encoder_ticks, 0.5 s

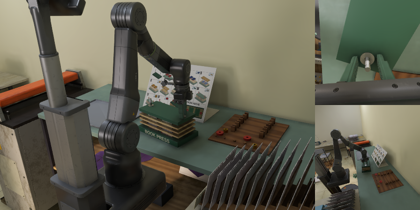R joints -5 24 102 0 53 80, 458 -30 141, 0 0 -100, 96 26 0, 38. Torso joints 477. Base. Camera -685 -765 760, 73 56 -39, 59 -81 -7
1990,2326,3209,2047,2656,2958,38,477,0,0,2048

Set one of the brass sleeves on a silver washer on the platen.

2026,2318,3131,2047,2741,2878,32,477,0,0,2048
